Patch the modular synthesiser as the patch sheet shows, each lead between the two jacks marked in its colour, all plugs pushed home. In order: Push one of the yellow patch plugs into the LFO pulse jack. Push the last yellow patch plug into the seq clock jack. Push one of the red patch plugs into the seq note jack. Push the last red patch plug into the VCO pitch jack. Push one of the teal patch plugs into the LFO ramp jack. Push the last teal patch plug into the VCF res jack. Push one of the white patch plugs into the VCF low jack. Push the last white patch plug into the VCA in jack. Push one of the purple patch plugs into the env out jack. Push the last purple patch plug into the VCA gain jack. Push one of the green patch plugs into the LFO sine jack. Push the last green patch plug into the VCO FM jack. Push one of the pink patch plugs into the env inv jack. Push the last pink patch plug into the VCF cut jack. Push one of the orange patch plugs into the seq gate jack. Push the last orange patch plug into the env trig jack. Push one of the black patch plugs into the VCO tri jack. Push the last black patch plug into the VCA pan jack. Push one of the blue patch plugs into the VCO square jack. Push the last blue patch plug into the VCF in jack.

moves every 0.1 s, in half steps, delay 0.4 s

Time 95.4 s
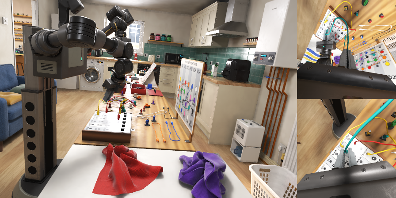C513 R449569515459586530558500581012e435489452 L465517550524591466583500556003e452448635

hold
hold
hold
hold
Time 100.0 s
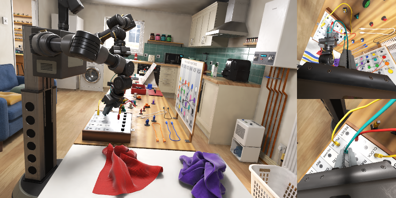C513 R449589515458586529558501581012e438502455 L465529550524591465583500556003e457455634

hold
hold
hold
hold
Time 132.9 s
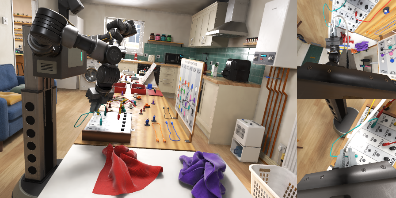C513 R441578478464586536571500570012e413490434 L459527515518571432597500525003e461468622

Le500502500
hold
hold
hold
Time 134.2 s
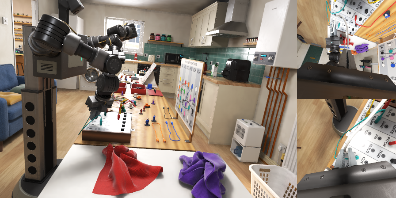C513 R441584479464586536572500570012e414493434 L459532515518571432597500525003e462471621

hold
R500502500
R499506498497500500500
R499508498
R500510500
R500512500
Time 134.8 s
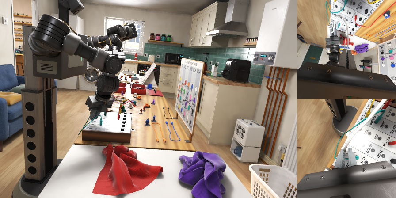C513 R441584479464586536572500570012e414493434 L459532515518571432597500525003e462471621

R500516500
R500518500
R500520500e503522500
R500522500e504522502
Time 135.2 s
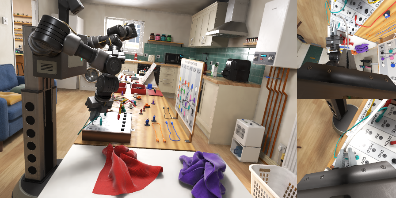C513 R441585478464587535572501570012e415494435 L459532515518571432597500525003e462471621

R500524500
R500524500
R500524500
R500520500
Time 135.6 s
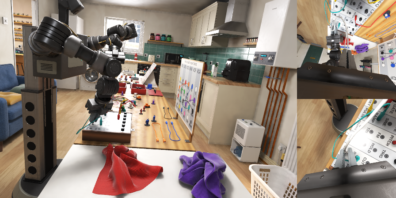C513 R441588478464587535571501570012e415497435 L459532515518571432597500525003e462471621

R500518500
R500510500
R500500500
hold
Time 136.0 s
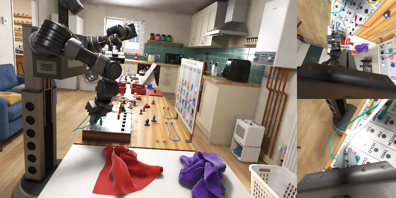C513 R441589478464586536572501570011e416498435 L459532516518571432597499525003e462471621

R500498500
hold
hold
hold
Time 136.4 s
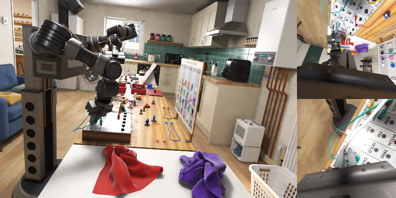C513 R441589478464586535572501570011e415498434 L459533515518571432597500525003e462471621

hold
hold
hold
hold
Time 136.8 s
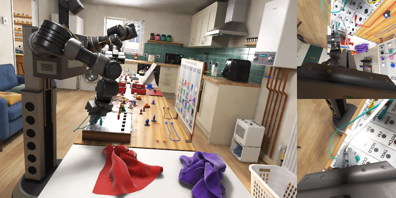C513 R441589478465587535572501570011e415498434 L459532515518571432597500525003e462471621

hold
hold
R500498500500500500510
R500498500500500500508
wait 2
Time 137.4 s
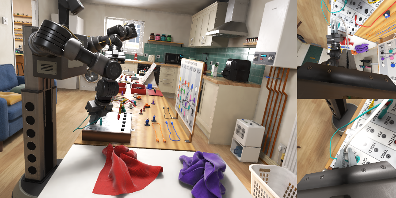C513 R441589478465587535572501570011e415498434 L459532515518571432597500525003e462471621

R502496499
R506484495
R513468488
R519452483
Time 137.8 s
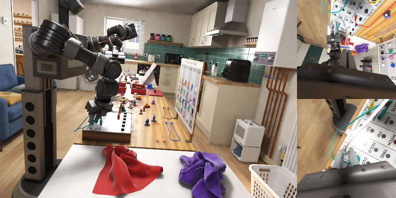C513 R441589478465587535572501570019e415497434 L459532515518571432597500525003e462471621

R521440479
R521426479
R526418488500504500500e500446510
R537416509500518500500e504442515
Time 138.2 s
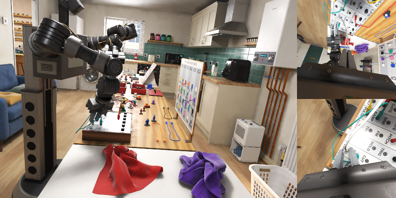C513 R443584476465587535572501570019e415495435 L459532515518571432597500525003e462471621

R548426537500534500508e501456512
R553454563501548502500
R552476576500552500516
R547490572502550499500
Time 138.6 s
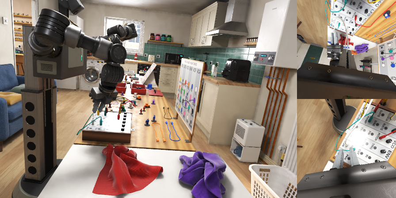C513 R449569474467587537574500567019e415485436 L459532515518571432597500525003e462471621

R540492560502542499509
R529496545502532499500
R519496531500520500500
R509498516500510500500
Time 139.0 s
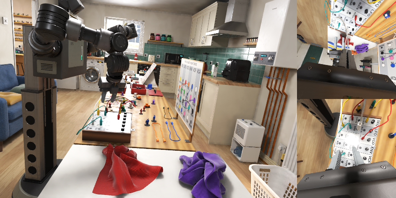C513 R459562487480587545592501540035e414485436 L459532515518571432597500525003e462471621

hold
hold
R498500501502500499500
hold
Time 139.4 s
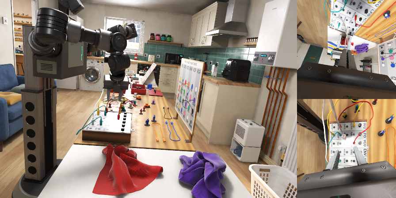C513 R463561493487587548597501525044e415487436 L459532515518571432597500525003e462471621

hold
hold
hold
hold
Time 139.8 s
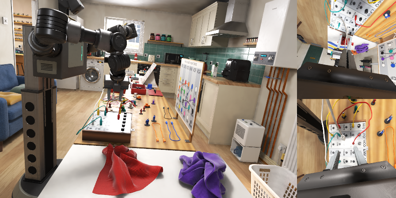C513 R463561494488586549597500525044e414488435 L459532515518571432597500525003e462471621

hold
R496502511498500501495
R491502524497500500490
R489502538
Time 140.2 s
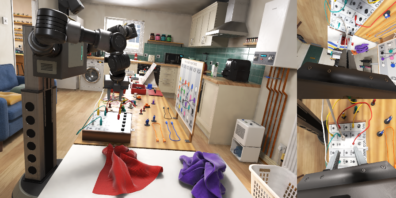C513 R463561494488586549597500525044e414488435 L459532515518571432597500525003e462471621

R487500542499500498496
R489500538
R492500529
R495500516
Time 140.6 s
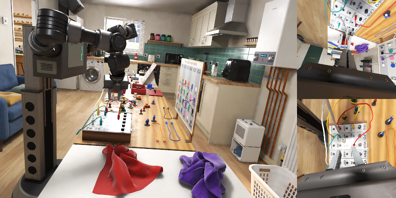C513 R462562497488587548597500525034e415488436 L459532515518571432597500525003e462471621

hold
hold
hold
R500500500500500500470
